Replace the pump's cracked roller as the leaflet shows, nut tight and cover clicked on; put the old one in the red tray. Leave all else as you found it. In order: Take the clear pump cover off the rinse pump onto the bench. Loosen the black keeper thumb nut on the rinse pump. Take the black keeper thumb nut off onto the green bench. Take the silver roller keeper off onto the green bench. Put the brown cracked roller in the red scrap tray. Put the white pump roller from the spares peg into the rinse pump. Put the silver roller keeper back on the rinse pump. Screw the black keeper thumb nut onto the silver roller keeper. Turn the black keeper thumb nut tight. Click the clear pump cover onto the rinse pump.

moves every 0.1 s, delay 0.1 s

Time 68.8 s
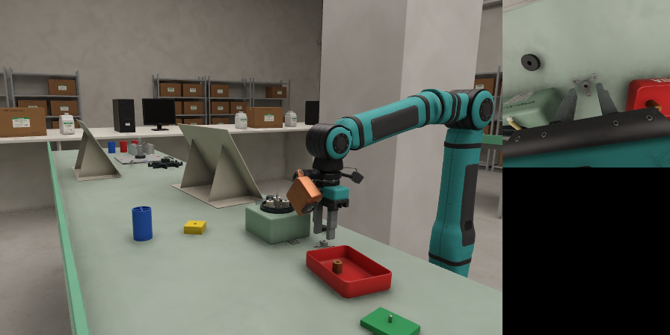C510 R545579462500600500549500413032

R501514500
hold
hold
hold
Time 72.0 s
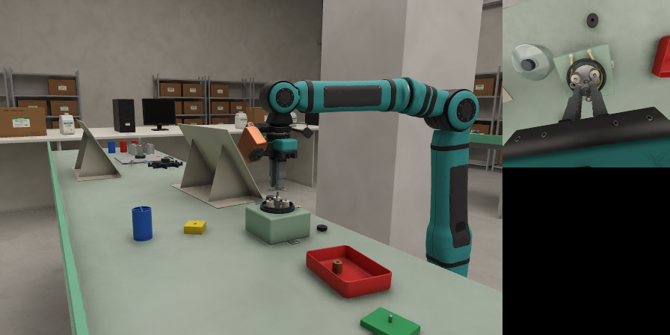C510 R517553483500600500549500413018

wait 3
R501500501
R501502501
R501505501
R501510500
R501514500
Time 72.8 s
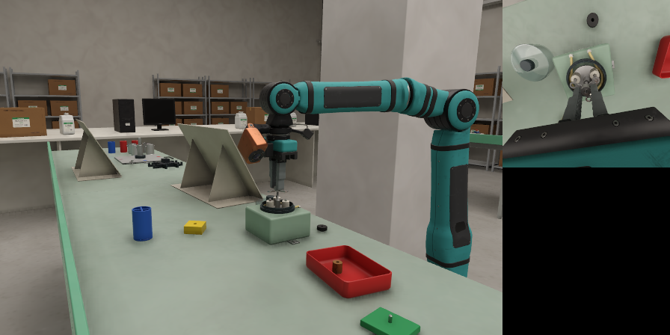C510 R517554483500600500549500413018

R501516500
R501514500
R501510500
hold
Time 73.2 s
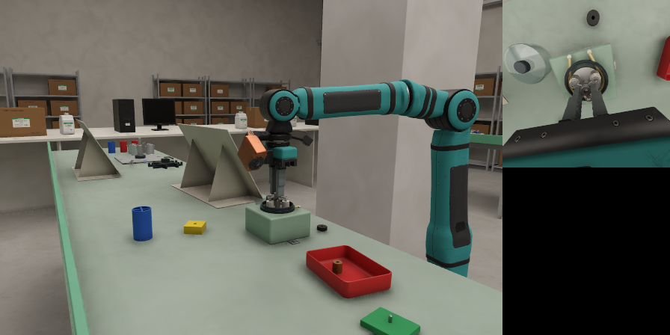C510 R517559483500600500549500413018

hold
hold
R501501500499500500514
hold
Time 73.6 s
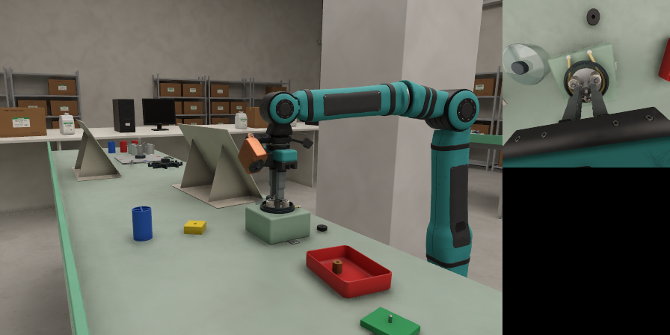C510 R517560483500600500549500413018

hold
hold
R501493500
R501485500
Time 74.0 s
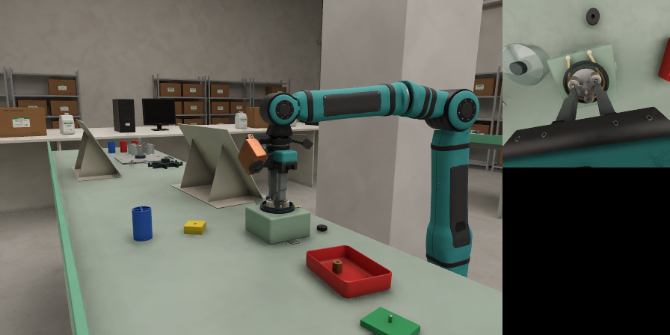C510 R517560483500600500549500413032

R505478501500496500500
R512474502500489500503
R521479504500483500505
R529488505500478500500
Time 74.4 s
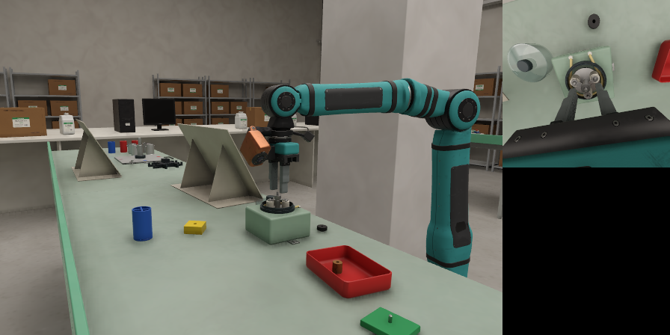C510 R519554484500600500554500416037

R535498505500476500500
R538507505500475500500
R538513505500475500505
R537517506500476500500
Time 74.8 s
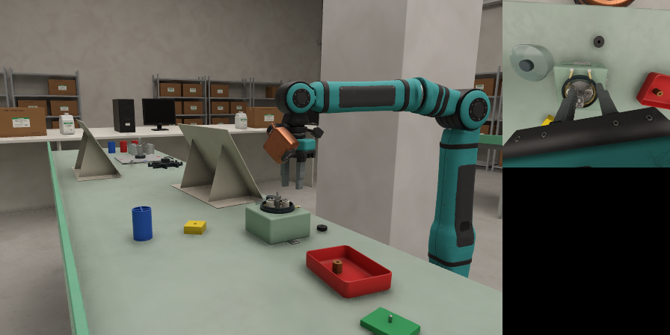C510 R529554485500600500573500432042

R535520506500476500500
R534523505500476500500
R532525505500475500505
R529528504500475500500
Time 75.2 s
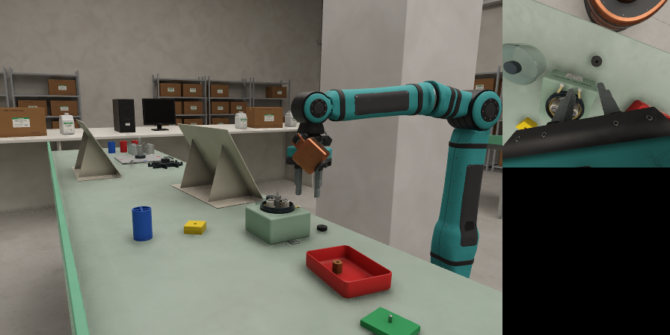C510 R540560487500600500588500453047

R526530504500475500500
R522533504500475500500
R517533503500477500503
R511531502500481500500
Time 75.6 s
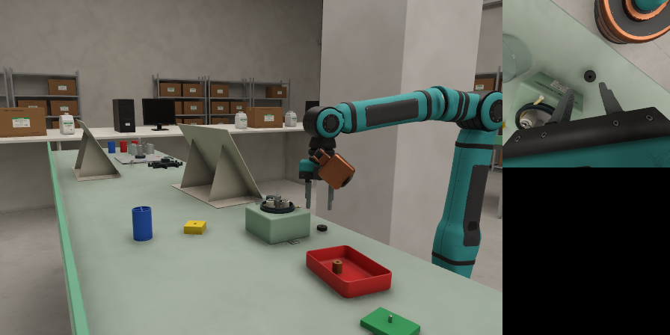C510 R547570488500600500598500479050

R506525501500486500500
hold
hold
hold
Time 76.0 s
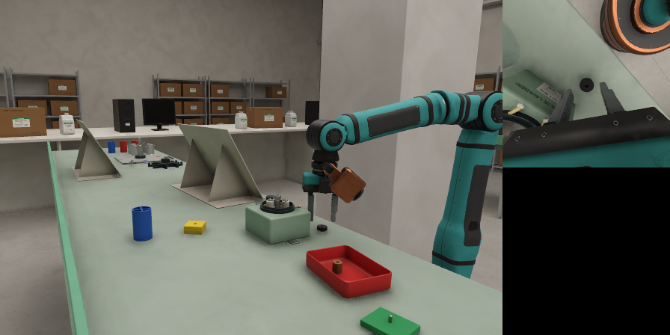C510 R549578489500600500600500494050

hold
R502506501500500500494
R502512501
R502518501
R501517500
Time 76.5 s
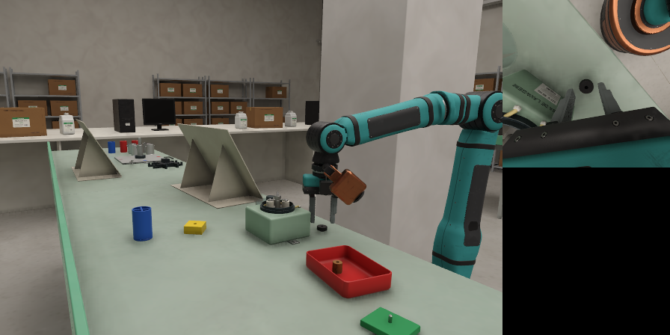C510 R549579489500600500600500494044

R501513500
hold
hold
hold
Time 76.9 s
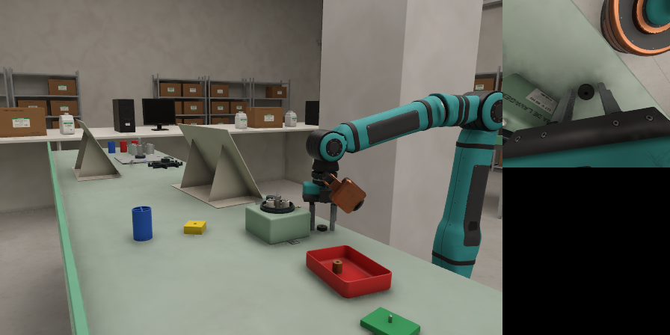C510 R549584489500600500600500494044

R501499500500500500460
R501499500500500500460
R501499501500500500460
R501499501500500500490
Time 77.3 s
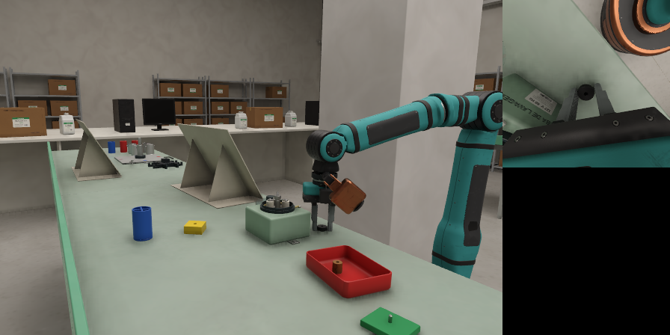C510 R549584489500600500600500494027

R501499501500500500490
R501499500500500500490
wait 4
R500490500500496500500
R499481500500491500500
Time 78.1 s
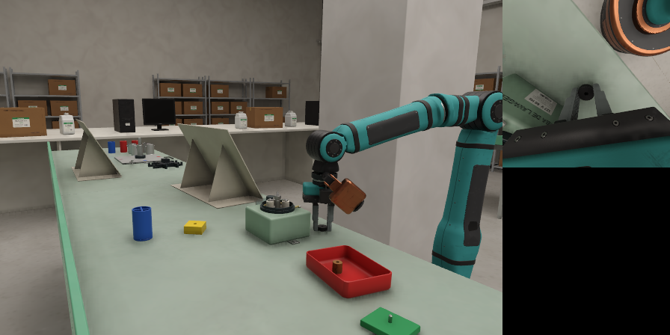C510 R550585489500600500600500495026

R497471500500484500500
R495465499500478500500
R491462499500475500500
R486462498500473500500
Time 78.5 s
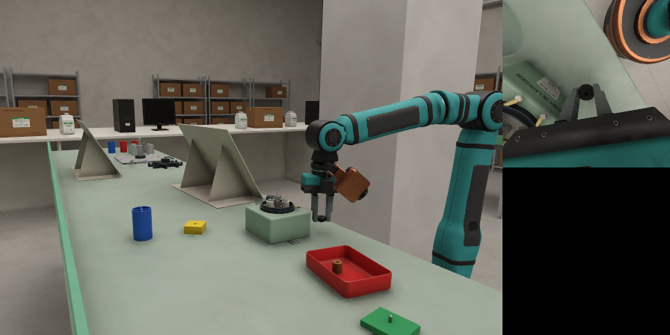C510 R548576489500600500599500512026

R482463498500473500500
R479465497501473500500
R476467497501473500500
R474469496501473500500
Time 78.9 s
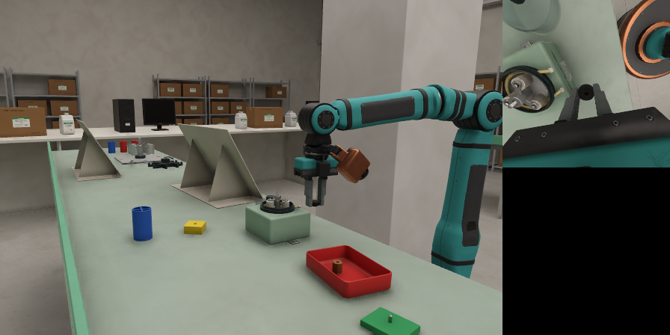C510 R543565488500600500592500540026

R471472496500473500500
R469475495500473500500
R467477495500473500500
R465480495500473500500
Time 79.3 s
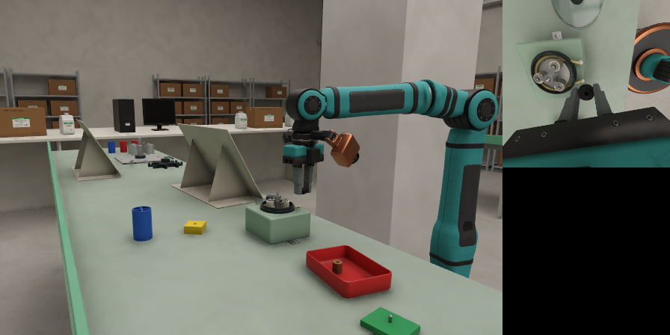C510 R534557486500600500576500565026

R463484494500473500500
R464489495500473500500
R470498495500477500500
R478505497500482501500
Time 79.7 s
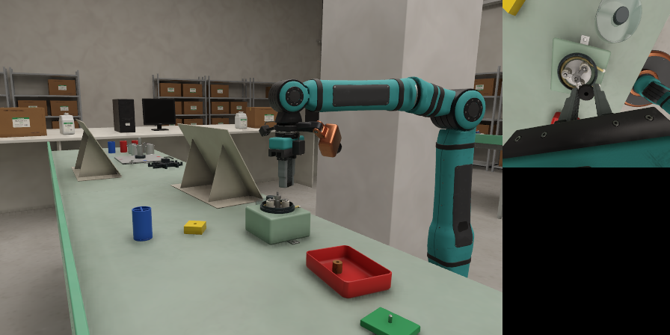C510 R522552484501600500554500584026

R488506498500489501500
hold
R499501500
R500500500
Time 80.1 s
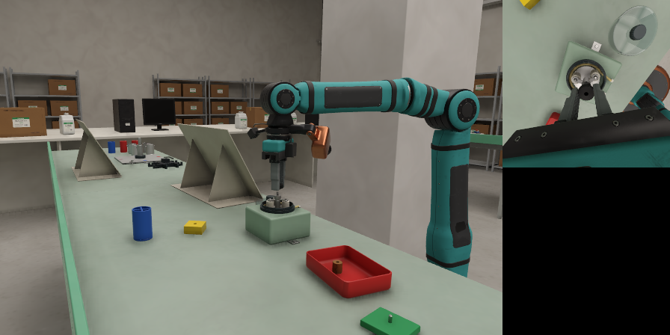C510 R518554483500600500543500590026

hold
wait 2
R501500500
R501502500
R501505500
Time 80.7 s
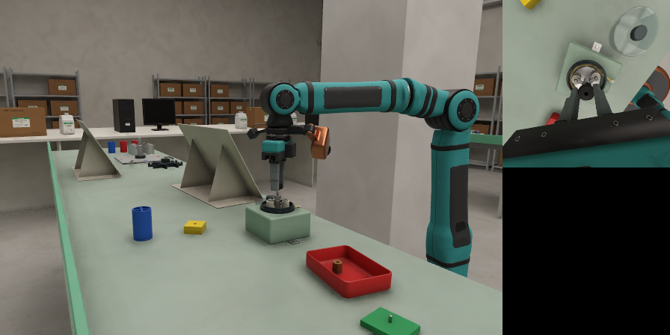C510 R517554483500600500543500590026

R502507500
R502508500500504500500
R502506500500523500500
R501503500500545500500
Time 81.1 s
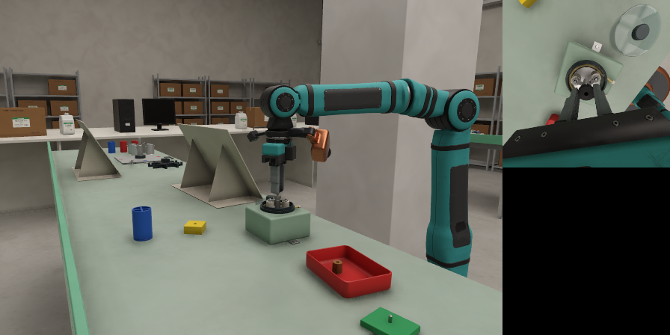C510 R518556483500600500543500590026

R501501500500564500500
R501501500500573500500
R501501500500577500500
R501501500500578500500
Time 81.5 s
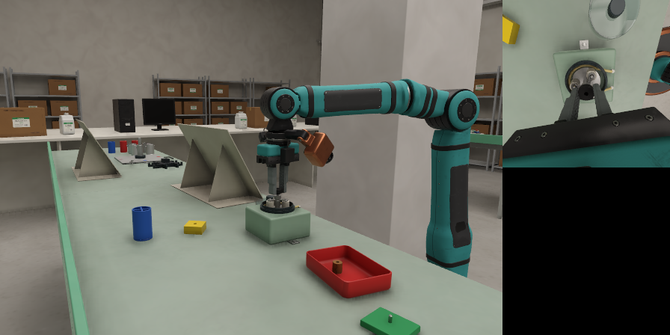C510 R518557484500600500584500554026

R501501500500578500500
R501501500500578500500
R501501500500578500500
R501501500500578500500
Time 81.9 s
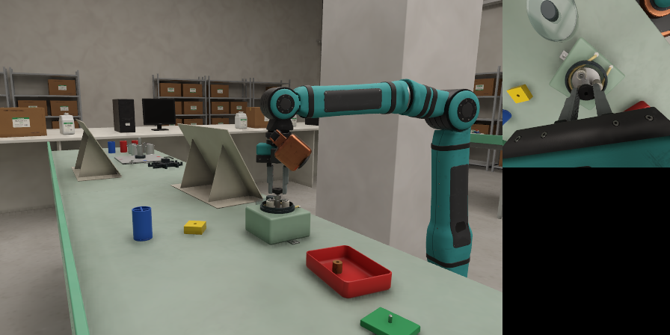C510 R518557484500600500597500474026

R501501500500578500500
R501501500500578500500
R501501500500578500500
R501500500500578500500
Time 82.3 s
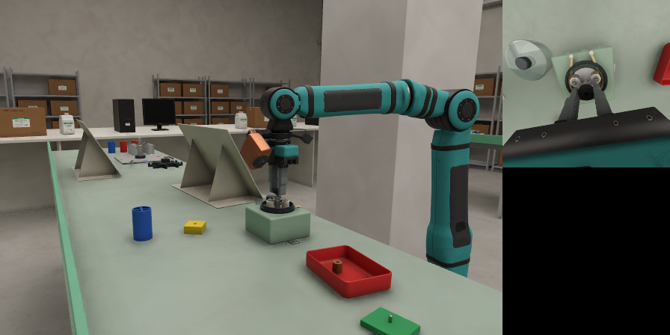C510 R518557484500600500545500411026

R501500500500578500500
R501500500500578500500
R501500500500578500500
R501500500500578500500
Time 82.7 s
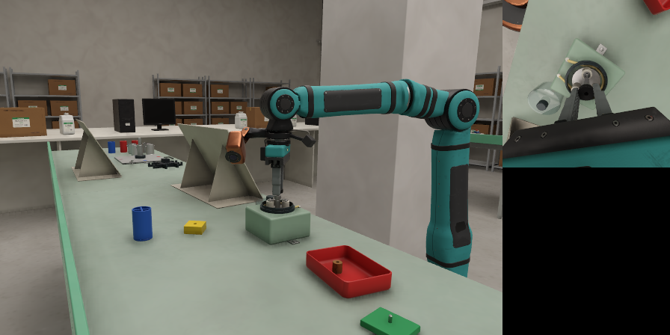C510 R518557484500600500465500407026

R501500500500579500500
R501500500500579500500
R501500500500578500500
R501500500500578500500
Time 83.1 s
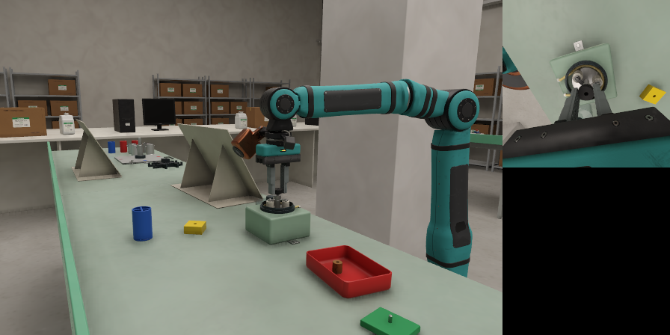C510 R518557484500600500407500464026

R501500500500578500500
R501500500500576500500
R501500500500568500500
R501500500500556500500
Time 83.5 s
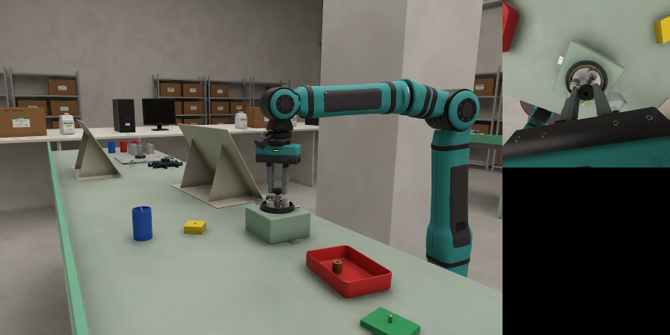C510 R518557483500600500411500545026

R501500500501537500500
hold
hold
R501500500500502500500
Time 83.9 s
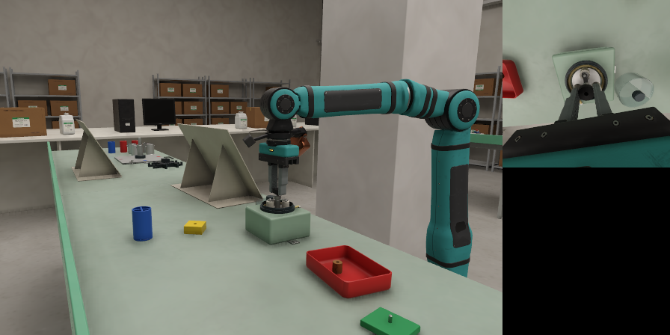C510 R518557483500600500443500582026

hold
hold
R501500500500477500510
R501500500500453500509
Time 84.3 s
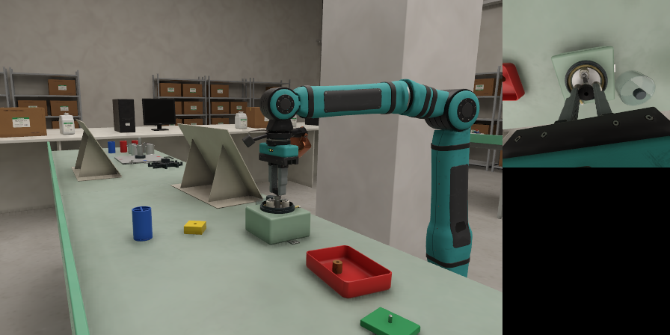C510 R518557483500600500444500583028

R501499500500433500500
R501499500500425500500
R501499500500423501500
R501499500500423501500
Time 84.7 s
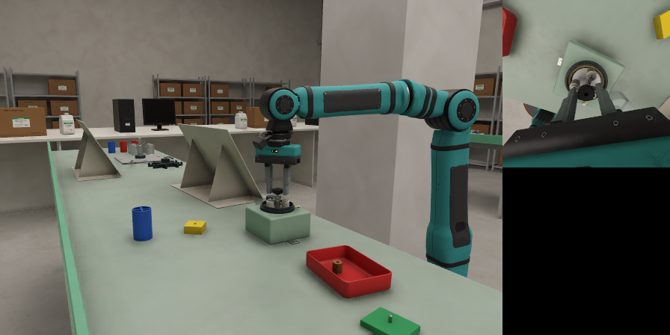C510 R518557483501600500405501531035

R501499500500423501500
R501498501500423500500
R501499500500422500500
R501499500500422500500
